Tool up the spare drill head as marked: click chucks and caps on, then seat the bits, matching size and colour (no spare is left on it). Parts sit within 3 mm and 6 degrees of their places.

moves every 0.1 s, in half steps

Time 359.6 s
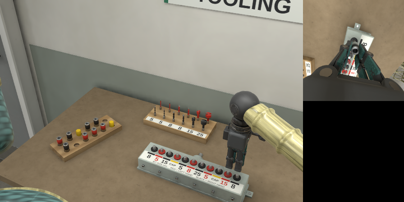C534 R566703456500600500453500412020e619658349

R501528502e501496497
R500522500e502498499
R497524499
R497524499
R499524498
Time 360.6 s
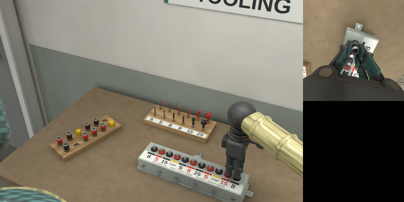C534 R566711457502600500453501412020e619656349

hold
hold
R499514498
R499498498
R499494498
hold
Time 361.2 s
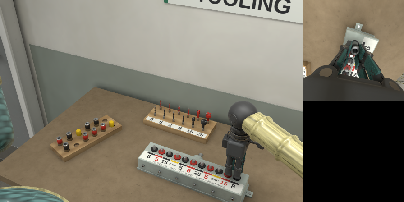C534 R566711457500600500453500412020e619658349

hold
hold
hold
R497494499500500500510
R497494499500500500509
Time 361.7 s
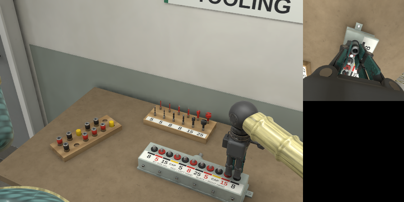C534 R566710457500600500453500412020e619658348

hold
hold
R496496502
R492488506
R476486515500502500500e497454528
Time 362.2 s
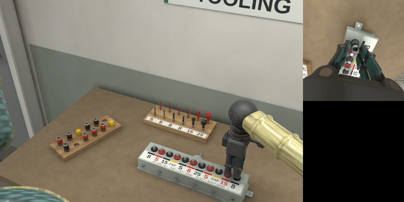C534 R565709457500600500453500412029e619656349

R451492528500504500500e491424550
R431496541499504498500
R415496550500504500500
R408496555500506500500
R405496557500506500500
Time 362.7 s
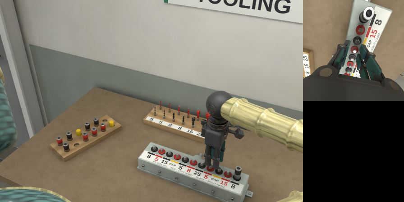C534 R547708469500600500449500414029e612628370

R403496558501506502500e444424601
R406498559501506502500e442444597
R412500558501506502500
R410500559
R404498559503504501500
